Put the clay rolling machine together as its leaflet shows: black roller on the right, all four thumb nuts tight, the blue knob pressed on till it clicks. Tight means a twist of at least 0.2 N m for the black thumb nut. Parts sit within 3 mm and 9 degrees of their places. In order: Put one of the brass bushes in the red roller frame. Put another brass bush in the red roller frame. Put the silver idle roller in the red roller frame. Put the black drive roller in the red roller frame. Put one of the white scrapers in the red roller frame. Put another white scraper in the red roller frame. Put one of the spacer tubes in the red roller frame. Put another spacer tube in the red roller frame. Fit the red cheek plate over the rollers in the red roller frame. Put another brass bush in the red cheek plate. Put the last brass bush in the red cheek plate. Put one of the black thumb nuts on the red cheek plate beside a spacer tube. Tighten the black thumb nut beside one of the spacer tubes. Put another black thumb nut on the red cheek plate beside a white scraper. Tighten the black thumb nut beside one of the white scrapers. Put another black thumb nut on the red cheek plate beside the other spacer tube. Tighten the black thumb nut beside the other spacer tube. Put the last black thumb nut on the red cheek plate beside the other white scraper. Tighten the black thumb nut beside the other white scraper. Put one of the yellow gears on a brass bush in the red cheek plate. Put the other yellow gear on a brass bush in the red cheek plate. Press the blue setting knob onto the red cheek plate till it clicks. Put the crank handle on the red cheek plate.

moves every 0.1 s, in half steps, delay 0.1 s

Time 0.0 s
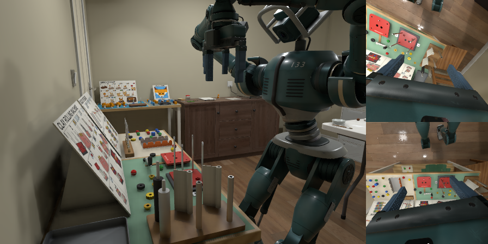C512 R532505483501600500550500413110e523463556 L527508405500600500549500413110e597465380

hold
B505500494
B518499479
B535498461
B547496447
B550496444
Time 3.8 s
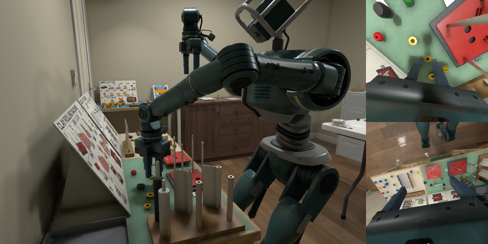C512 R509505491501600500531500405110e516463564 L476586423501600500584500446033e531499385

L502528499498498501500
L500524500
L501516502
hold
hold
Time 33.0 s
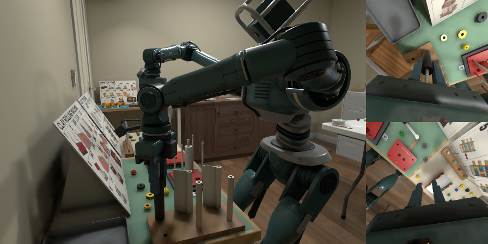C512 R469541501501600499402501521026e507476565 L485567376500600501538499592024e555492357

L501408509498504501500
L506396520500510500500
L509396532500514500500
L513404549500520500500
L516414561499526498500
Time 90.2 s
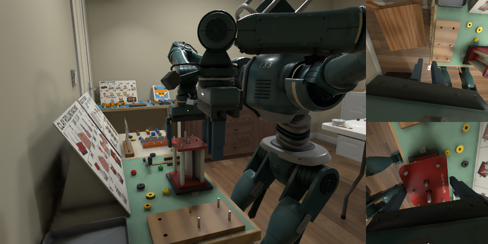C512 R504560431501600500405501469110e497483502 L515540353500600501487499599022e590488343

R499470506 L482522519500504500500
R488454522500504500500 L465538535500508500500
R478450543500510500500e498468549 L453552545500512500500
R464460566500516500500e497468572 L447560554500514500500
R456474586500518500500e493478588 L443564556500514500500
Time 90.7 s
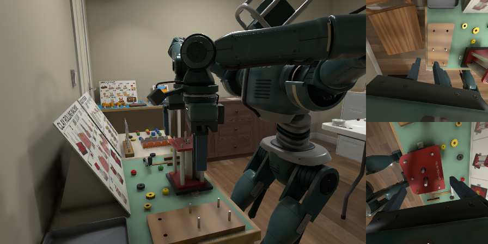C512 R500550439501600500403501475110e497476512 L506551363501600501495499600032e578488346

R453482596499520498500e494488597 L440566558500514500500
R449484598500520500500 L440566558500514500500
R450488599502520499500 L443566559498516501500
R450486599502522499500 L442566557499516503500e425522539
R450488599502522499500 L440566558501514502500e429524544
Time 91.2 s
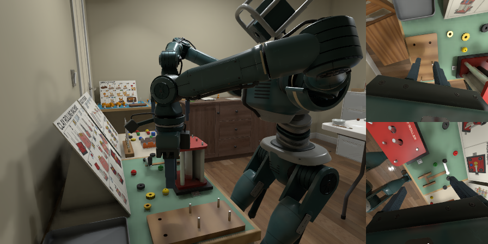C512 R487546465501600499400501494110e497475538 L490568378501600500509500600032e558493355

R449486598500520500500 L442566557501514502500
R449488598500520500500 L445564555500514500500
R451486597500522500500e525508575 L449558550498512501500
R453488596503520501500e527506566 L462544537499510503500
R459488587503518501500e524510556 L477526523501506502500
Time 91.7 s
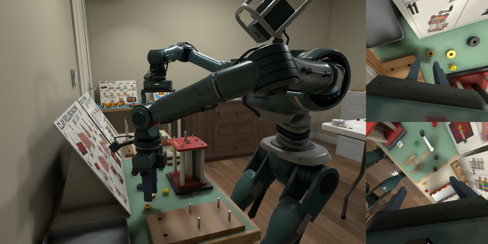C512 R474542491501600499401501513110e503477559 L476584392501600500520500598032e542502367

R467490567502514499500e519508540 L489512509
R478494543500510500500e512506526
R489496519
hold
R500500500
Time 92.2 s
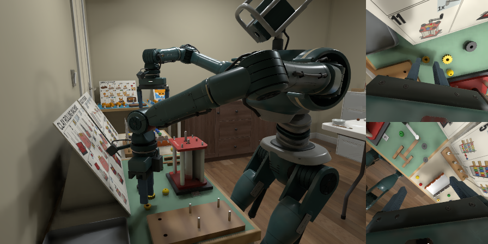C512 R469541501501600499402501520110e506479566 L475586393501600501521499598032e540504369

L500500500
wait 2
L499510498
L499522496
L501528497
L499524498
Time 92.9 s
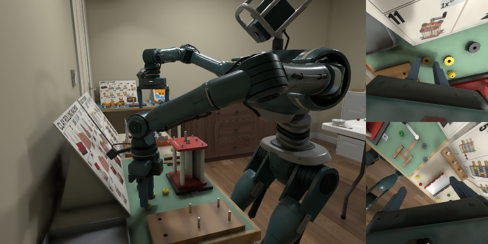C512 R469541501501600499402501520110e506479566 L475589393501600501521499598032e540506369

L500516500
hold
hold
hold
L500500500498500501468
hold
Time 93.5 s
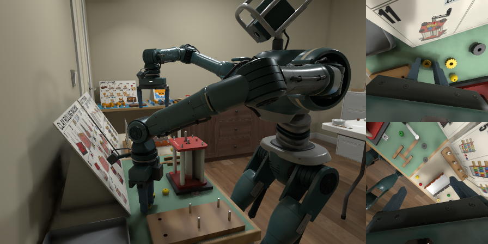C512 R469541501501600499402501520110e506479566 L475591393501600500521500598031e540507369

hold
hold
hold
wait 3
L500484500
L502464503500502500500
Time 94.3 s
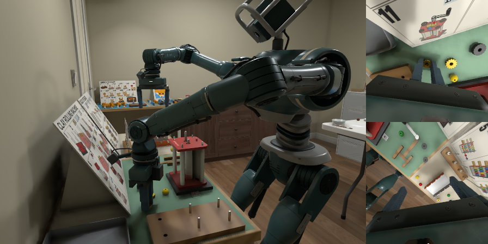C512 R469541501501600499402501520110e506479566 L475591393500600500521500598020e540506369

L510438512500508500500
L520420523502514499500
L530410535502520499500
L538410544499526498500
L543412551499528498500
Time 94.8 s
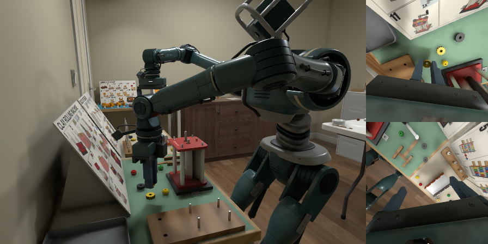C512 R469541501501600499402501520110e506479566 L480572398500600500533500594020e545494366

L543412555502530499500e519444500
L548420559502534499500e517448503
L553430566499538498500e512462504
L560446573499540498500e507470507
L562462577501542497500e502474511
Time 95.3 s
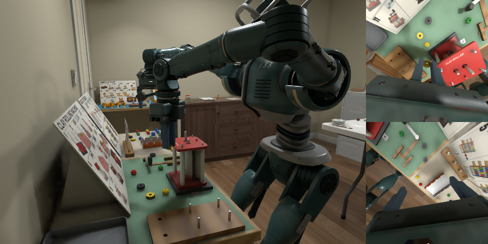C512 R469541501501600499402501520110e506479566 L493551414500600499560501580020e549482366

L555480566502538499500e498484511
L543496551502530499500e495492510
L524510530502516499500
L510514512502506499500
L503510505500502500500
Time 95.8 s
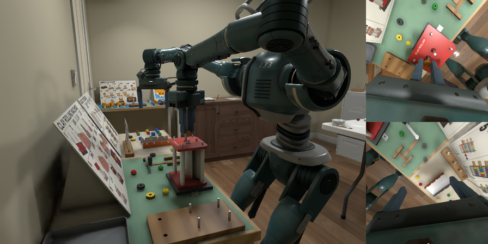C512 R469541501501600499402501520110e506479566 L504549427501600500579500562020e548480368

hold
hold
hold
hold
L499504498
L501506497
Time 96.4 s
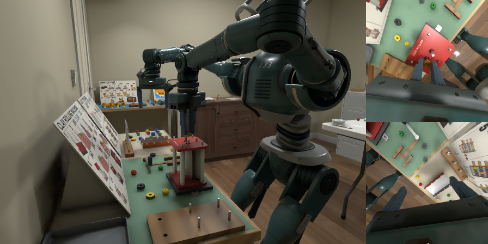C512 R469541501501600499402501520110e506479566 L504550428500600500579500561020e547480368

L501510497
L499512498
L500514500
L500512500
hold
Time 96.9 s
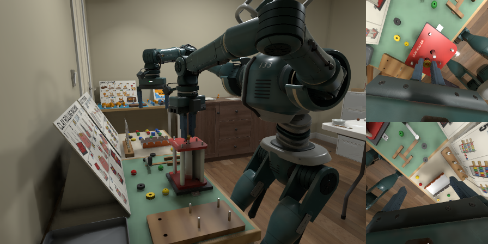C512 R469541501501600499402501520110e506479566 L504553427500600500579500561020e547482368

L500502500
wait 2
L500508500
L500516500
L500518500
L500514500
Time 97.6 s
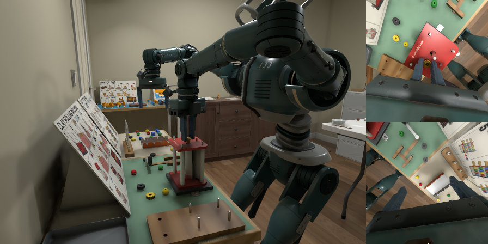C512 R469541501501600499402501520110e506479566 L504555427500600500579500561020e546483368

hold
hold
L500500500
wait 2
L500504500
L500506500
